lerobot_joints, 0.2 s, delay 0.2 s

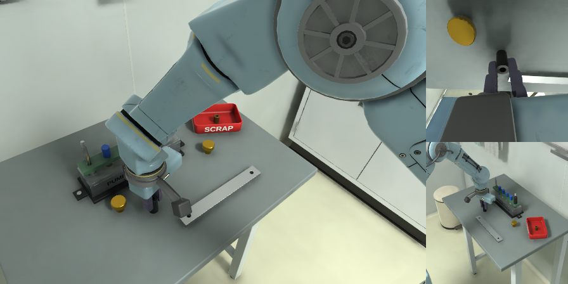R joints -21 52 -4 91 -6 43 -15, 599 178 36, 0 0 -100, 30 -95 0, 17. Torso joints 529. Camera 297 335 527, 50 -52 -69, -65 -75 8
{"j1.pos": -21.2, "j2.pos": 51.7, "j3.pos": -4.5, "j4.pos": 91.2, "j5.pos": -5.8, "j6.pos": 43.5, "j7.pos": -14.7, "grip.pos": 24, "t1.pos": 529.0}

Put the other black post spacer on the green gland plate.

{"j1.pos": -21.3, "j2.pos": 50.1, "j3.pos": -4.5, "j4.pos": 89.9, "j5.pos": -7.1, "j6.pos": 46.9, "j7.pos": -15.9, "grip.pos": 0, "t1.pos": 529.0}
